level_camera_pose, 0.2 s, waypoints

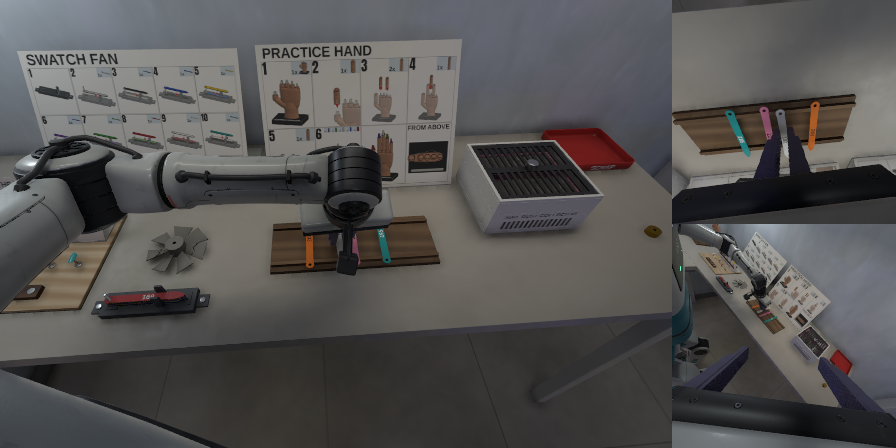R 414 95 35, -37 64 68, 69 -29 66, 128. L 6 478 387, -5 91 42, -99 0 -13, 12. Base. Head 17 49. Camera 518, 0 75 66, 100 0 0
R603524259463564568569471566128 L502619347495591542401500487012 B500500500 E500500

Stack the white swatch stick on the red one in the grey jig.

L499617346497591542400500492009
